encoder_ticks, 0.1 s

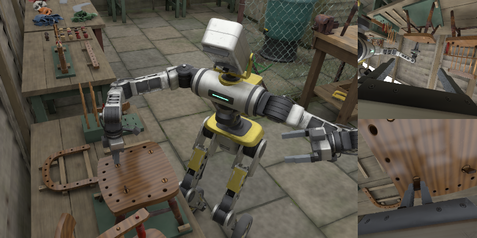R joints 79 41 -69 87 79 -103 75, 507 -224 289, 3 -2 -100, 52 85 0, 17. L joints 131 123 -95 122 147 -84 -48, 254 328 474, 38 -86 -34, 91 41 0, 110. Torso joints 318. Base. Camera 1049 451 1089, -67 -47 -58, -59 81 3
2949,2510,1264,3042,2945,877,2901,17,3534,3446,966,3437,3720,1088,1500,110,318,0,0,2048

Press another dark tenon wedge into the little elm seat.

2948,2511,1264,3042,2945,878,2901,0,3534,3446,966,3437,3720,1088,1499,110,318,0,0,2048
